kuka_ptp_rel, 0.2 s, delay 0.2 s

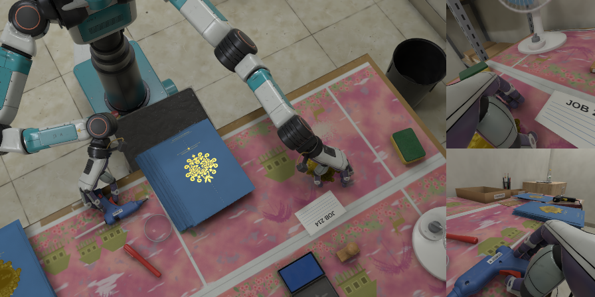R joints 71 49 -66 124 10 -110 136, 608 -241 23, 63 3 -77, 27 -95 18, 31, tips 16 20 122, 22 66 123, 4 67 123, -12 66 119, -28 66 108. L joints 86 17 -35 35 6 -66 78, 866 343 18, 37 -10 -92, -46 -89 -9, 50, tips 14 -14 122, 21 -80 123, 4 -80 123, -13 -80 119, -28 -82 106. Torso joints 174. Camera 1123 -155 1365, -34 19 -92, 49 87 0

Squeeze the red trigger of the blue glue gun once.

R: PTP_REL {A1 -0.02, A2 0.05, A3 0.02, A4 0.02, A5 0.02, A6 0.05, A7 0.02}
R: GRIP(23.0)
R: SET_thumb({thumb_x -1.5, thumb_y -18.6, thumb_z 5.1})
R: SET_index({index_x 1.6, index_y 11.0, index_z 2.6})
R: SET_middle({middle_x -0.1, middle_y 7.1, middle_z 2.1})
R: SET_ring({ring_x 0.0, ring_y 2.6, ring_z 0.1})
R: SET_little({little_x -0.1, little_y 1.3, little_z 0.0})
L: PTP_REL {A1 -4.79, A2 3.68, A3 1.00, A4 11.66, A5 0.57, A6 -5.82, A7 0.79}
L: GRIP(49.5)
